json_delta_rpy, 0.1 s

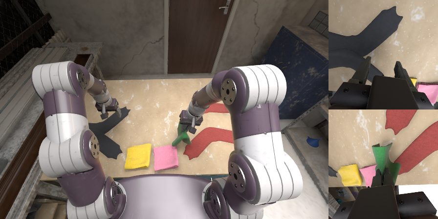R 384 -104 970, 0 19 -98, 0 -98 -19, 9. L 480 286 959, 9 0 -100, 1 -100 1, 62. Base. Head 0 52. Camera 18 0 1599, 62 0 -79, 0 -100 0

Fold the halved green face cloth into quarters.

{"right": {"position": {"x": -9.2, "y": -16.4, "z": 0.5}, "rotation": {"roll": 1.0, "pitch": -0.3, "yaw": 0.0}, "grip": 0.05}}
